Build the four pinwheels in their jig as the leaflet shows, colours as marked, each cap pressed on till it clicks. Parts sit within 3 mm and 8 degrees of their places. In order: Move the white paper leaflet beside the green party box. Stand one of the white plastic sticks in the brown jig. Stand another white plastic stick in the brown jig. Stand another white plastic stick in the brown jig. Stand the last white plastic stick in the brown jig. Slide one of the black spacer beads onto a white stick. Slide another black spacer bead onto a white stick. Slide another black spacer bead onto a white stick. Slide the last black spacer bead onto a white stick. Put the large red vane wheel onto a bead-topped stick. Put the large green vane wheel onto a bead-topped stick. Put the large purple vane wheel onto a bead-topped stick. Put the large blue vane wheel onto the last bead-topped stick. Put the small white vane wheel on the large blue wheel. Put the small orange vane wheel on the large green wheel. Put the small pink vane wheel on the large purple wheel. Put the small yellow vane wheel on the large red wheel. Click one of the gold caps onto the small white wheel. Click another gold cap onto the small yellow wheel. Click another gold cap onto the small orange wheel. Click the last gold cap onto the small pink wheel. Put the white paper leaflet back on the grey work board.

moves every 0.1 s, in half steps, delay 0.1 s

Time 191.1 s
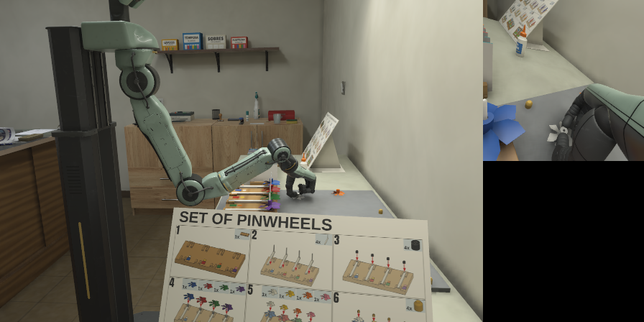C512 R552617614496598521588493547003t522539628i524569630m508553589r487549579e451597577

R503470504t501506499i501495499m500500496r500500496
R505458507m500500496r500500497
R509446516499502502500i501495498m500500496r500500497
R511438526498506504500t501506498i501494498m500500496r500500497
R500440530498508504500i501494497m500500496r500501497
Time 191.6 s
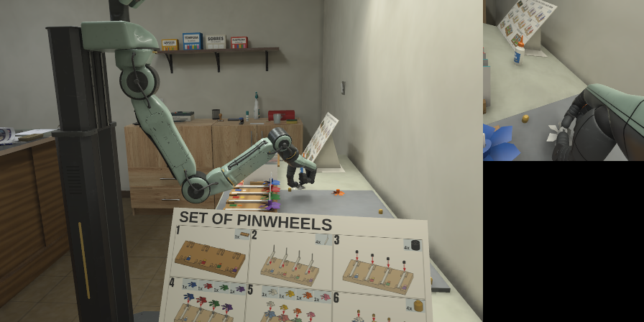C512 R553606617496598521589494546001t523541628i525569631m508552582r487549574e455595579

R487444532497512501500
R470450531498516499500m500500496r500501497
R452454531500520500500
R438464523500522500500m500501498r500501497
R429474514500522500500
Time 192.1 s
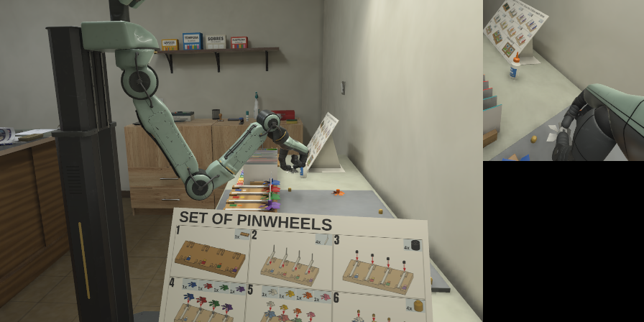C512 R546592625499598521595495532000t523541629i525569631m508552577r487550569e457594584

R427482504501520498500
R430490499503518499500
R443500497502514501500
R461508497500510500500
R478514499
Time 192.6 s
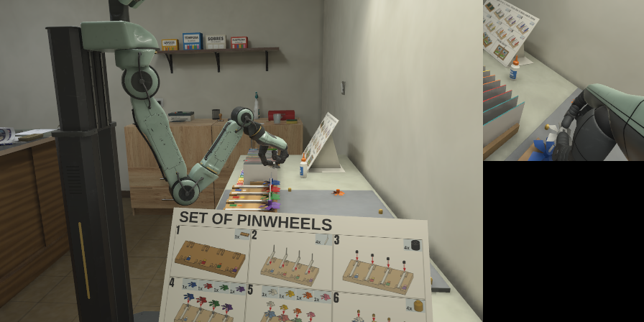C512 R528589626504598522599493515001t523541629i525569631m508553576r487551568e443599585

R491514500501502503500t500505498i500495498m500501499r500501499
R497508501t500503499i500497499m500501500r500501500
Rm500500502r500500502
Rm500499503r500499503
Rm500499503r500499503
